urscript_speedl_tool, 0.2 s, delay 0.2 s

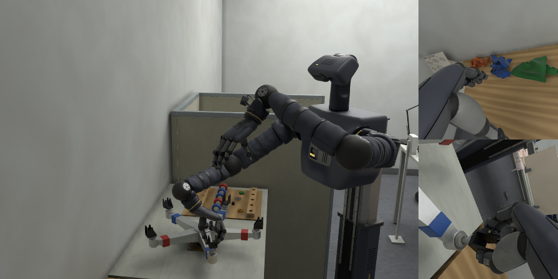R 13 774 1411, 9 91 -42, 98 0 21, 25, tips 15 26 124, 24 66 126, 6 66 125, -10 42 56, -22 42 51. L 73 393 1205, 0 100 0, 90 0 43, 96, tips 15 12 123, 21 -106 124, 4 -106 125, -13 -107 122, -28 -104 102. Base. Camera 1672, 0 26 97, 100 0 0

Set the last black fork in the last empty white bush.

speedl(in_tool([0.013, -0.001, 0.030, 0.00, 0.00, 0.00]), a=5) # right
rq_move(228) # right
set_thumb([0.000, 0.000, 0.000]) # right
set_index([0.000, 0.000, 0.000]) # right
set_middle([0.000, 0.000, 0.000]) # right
set_ring([0.000, 0.000, 0.000]) # right
set_little([0.000, 0.000, 0.000]) # right
speedl(in_tool([0.000, 0.000, 0.000, 0.00, 0.00, 0.00]), a=5) # left
rq_move(0) # left
set_thumb([0.000, 0.000, 0.000]) # left
set_index([0.000, 0.000, 0.000]) # left
set_middle([0.000, 0.000, 0.000]) # left
set_ring([0.000, 0.000, 0.000]) # left
set_little([0.000, 0.000, 0.000]) # left
set_base([0.000, 0.000, 0.00])
